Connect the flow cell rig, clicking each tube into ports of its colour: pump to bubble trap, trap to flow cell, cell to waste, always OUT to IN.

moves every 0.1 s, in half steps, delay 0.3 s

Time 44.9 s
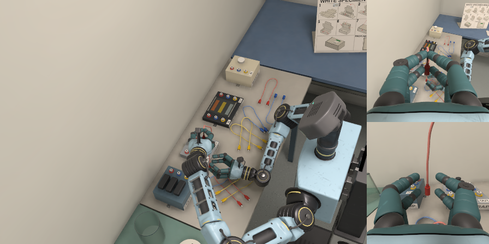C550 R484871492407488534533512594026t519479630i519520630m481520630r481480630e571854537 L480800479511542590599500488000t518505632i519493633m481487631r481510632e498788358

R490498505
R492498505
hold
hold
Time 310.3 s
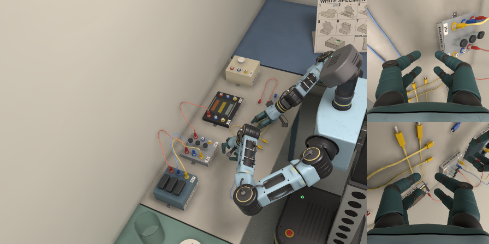C550 R539877547429570491445437445026t519479631i519521631m481521631r481479631e629847609 L504879511461590519432458561026t519521631i519479631m481479631r481521631e517830424

R510490469456544450500 L515502491482472484500
R509490468461542446500 L517502492482474484500
R509494468466542442500 L518502490485474483500
R507496467472538440500 L518502490487476483500
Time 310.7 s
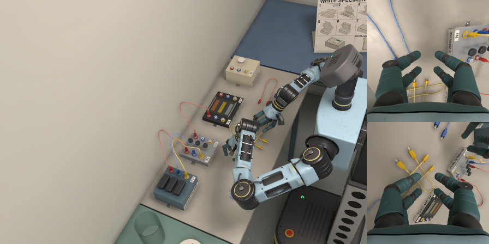C550 R541876543443580485423441476026t519479631i519521631m481521631r481479631e622851605 L506880509468595507420469552026t519521631i519479631m481479631r481521631e515831430

R508498465478536434500e415502458 L517504487489476481500
R509500460486534432500e406476469 L517506487493478481500
R511502457497532430500e399452476 L519510486498482480500
R514506452511532431500e394438473 L516516486506488480500
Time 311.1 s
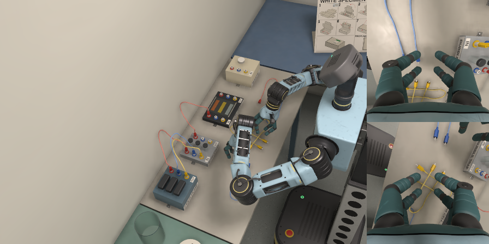C550 R542875538467592478406468508026t519479631i519521631m481521631r481479631e611855598 L509880508478597494411482541026t519521631i519479631m481479631r481521631e515832435

R520510446523532441500e398432466 L513520487512494481500
R529510440536530466500e409434464 L509526489512498484500
R535510437537520495500e428438468 L504526493510498488500
R543508437524504522500e452442486 L504522498
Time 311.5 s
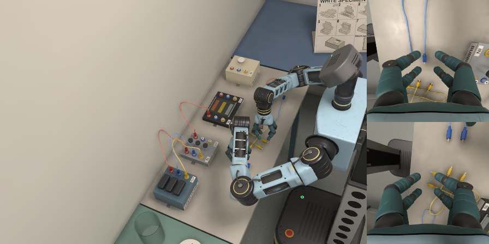C550 R545876530501597477404508528026t519479631i519521631m481521631r481479631e594850593 L512882505490599490405494531026t519521631i519479631m481479631r481521631e515833435

R543506444510492533500e472454499 L503512499502500497500
R537504457500490526500e486472500
R525502471
R512500484
